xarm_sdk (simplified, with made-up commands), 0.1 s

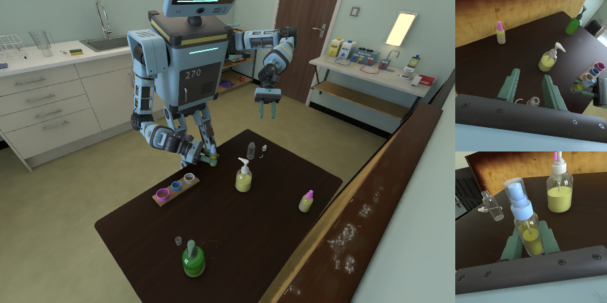R 498 -203 881, 74 62 -26, 65 -76 1, 30. L 570 29 1065, 61 -54 -57, -65 -76 2, 40. Base. Camera 1074 -636 1545, -57 50 -65, 63 77 4
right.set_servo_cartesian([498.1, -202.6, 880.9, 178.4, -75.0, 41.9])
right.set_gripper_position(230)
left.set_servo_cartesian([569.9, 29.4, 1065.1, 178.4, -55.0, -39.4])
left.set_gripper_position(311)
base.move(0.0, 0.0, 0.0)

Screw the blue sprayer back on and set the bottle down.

right.set_servo_cartesian([498.1, -202.6, 862.9, 178.6, -75.0, 41.7])
right.set_gripper_position(161)
left.set_servo_cartesian([570.0, 29.1, 1065.2, 178.4, -55.0, -39.4])
base.move(0.0, -0.1, 0.0)
